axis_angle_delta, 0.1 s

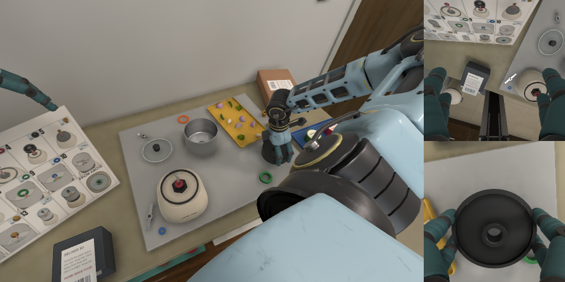R 244 -538 67, -10 -17 -98, -86 51 0, 87, tips 18 -52 132, 19 52 132, -19 52 132, -19 -52 132. L 577 1 380, 0 0 -100, 0 -100 0, 112, tips 19 66 131, 19 -66 131, -19 -66 131, -19 66 131. Base. Head -46 50. Camera 106 -58 653, 44 -46 -77, -72 -69 0

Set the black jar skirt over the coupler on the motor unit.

right position: 0.0 0.0 0.2; rotation: 0.82 0.58 -0.03 0.1; gripper: 7.2; thumb: 0.0 1.0 0.1; index: 0.0 -1.7 0.1; middle: 0.0 -1.9 0.1; ring: 0.0 1.9 0.1
left position: 0.0 0.0 0.0
base: 0.0 0.0 0.0
